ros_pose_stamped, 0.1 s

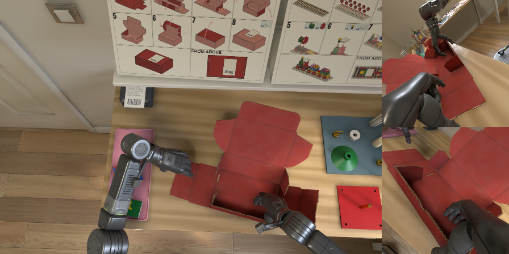R 484 69 26, -28 4 -96, 82 53 -22, 71, tips 16 1 124, 21 89 126, 4 85 124, -13 82 121, -27 86 109. L 493 393 75, 1 -9 -100, -22 97 -9, 61, tips 15 3 125, 17 -98 126, 5 -48 96, -11 -47 99, -24 -52 100. Base. Camera 317 255 1163, 30 14 -94, 41 -91 -1
right_pose: {position: {x: 0.4843, y: 0.0695, z: 0.0261}, orientation: {x: -0.481, y: -0.864, z: 0.052, w: 0.136}}
right_gripper: {position: 0.0707}
right_thumb: {thumb_x: 0.0156, thumb_y: 0.0010, thumb_z: 0.1240}
right_index: {index_x: 0.0211, index_y: 0.0887, index_z: 0.1257}
right_middle: {middle_x: 0.0043, middle_y: 0.0845, middle_z: 0.1238}
right_ring: {ring_x: -0.0126, ring_y: 0.0823, ring_z: 0.1209}
right_little: {little_x: -0.0275, little_y: 0.0864, little_z: 0.1095}
left_pose: {position: {x: 0.4930, y: 0.3925, z: 0.0751}, orientation: {x: -0.109, y: 0.993, z: -0.045, w: 0.002}}
left_gripper: {position: 0.0610}
left_thumb: {thumb_x: 0.0147, thumb_y: 0.0027, thumb_z: 0.1248}
left_index: {index_x: 0.0172, index_y: -0.0982, index_z: 0.1256}
left_middle: {middle_x: 0.0051, middle_y: -0.0483, middle_z: 0.0963}
left_ring: {ring_x: -0.0112, ring_y: -0.0474, ring_z: 0.0992}
left_little: {little_x: -0.0241, little_y: -0.0521, little_z: 0.0997}
base: {forward: 0.0000, left: 0.0000, turn_left: 0.000}

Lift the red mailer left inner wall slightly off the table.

right_pose: {position: {x: 0.4824, y: 0.0679, z: 0.0183}, orientation: {x: -0.482, y: -0.862, z: 0.060, w: 0.144}}
right_gripper: {position: 0.0706}
right_thumb: {thumb_x: 0.0153, thumb_y: 0.0040, thumb_z: 0.1247}
right_index: {index_x: 0.0211, index_y: 0.0890, index_z: 0.1257}
right_middle: {middle_x: 0.0035, middle_y: 0.0885, middle_z: 0.1251}
right_ring: {ring_x: -0.0125, ring_y: 0.0836, ring_z: 0.1214}
right_little: {little_x: -0.0276, little_y: 0.0863, little_z: 0.1095}
left_pose: {position: {x: 0.4935, y: 0.3926, z: 0.0747}, orientation: {x: -0.109, y: 0.993, z: -0.045, w: 0.001}}
left_gripper: {position: 0.0707}
left_thumb: {thumb_x: 0.0149, thumb_y: 0.0123, thumb_z: 0.1233}
left_index: {index_x: 0.0151, index_y: -0.1054, index_z: 0.1243}
left_middle: {middle_x: 0.0060, middle_y: -0.0431, middle_z: 0.0758}
left_ring: {ring_x: -0.0100, ring_y: -0.0395, ring_z: 0.0705}
left_little: {little_x: -0.0213, little_y: -0.0388, little_z: 0.0613}
base: {forward: 0.0000, left: 0.0001, turn_left: 0.000}
